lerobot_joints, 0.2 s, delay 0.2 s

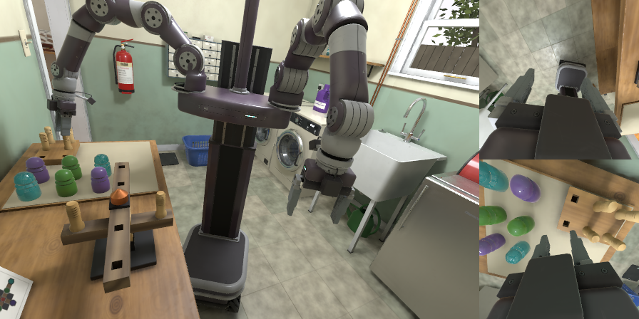R joints 80 46 30 75 24 24 -68, 181 -645 958, 18 -10 -98, -54 -84 -2, 42. L joints 8 39 23 77 0 40 -8, 514 250 1039, 0 0 -100, 0 -100 0, 94. Torso joints 856. Base. Camera 932 73 1351, -89 -2 -45, -10 98 15
{"right_j1.pos": 79.7, "right_j2.pos": 45.6, "right_j3.pos": 30.2, "right_j4.pos": 74.6, "right_j5.pos": 23.9, "right_j6.pos": 23.8, "right_j7.pos": -68.5, "right_grip.pos": 45, "left_j1.pos": 7.9, "left_j2.pos": 38.7, "left_j3.pos": 23.5, "left_j4.pos": 77.4, "left_j5.pos": 0.1, "left_j6.pos": 40.5, "left_j7.pos": -7.9, "left_grip.pos": 100, "t1.pos": 855.9, "forward.pos": 0.0, "left.pos": 0.0, "turn_left.pos": 0.0}

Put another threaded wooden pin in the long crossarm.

{"right_j1.pos": 88.1, "right_j2.pos": 56.4, "right_j3.pos": 24.5, "right_j4.pos": 62.1, "right_j5.pos": 20.3, "right_j6.pos": 32.1, "right_j7.pos": -74.6, "right_grip.pos": 45, "left_j1.pos": 7.9, "left_j2.pos": 38.9, "left_j3.pos": 23.4, "left_j4.pos": 77.2, "left_j5.pos": 0.1, "left_j6.pos": 40.5, "left_j7.pos": -8.0, "left_grip.pos": 100, "t1.pos": 855.9, "forward.pos": 0.0, "left.pos": 0.0, "turn_left.pos": 0.0}
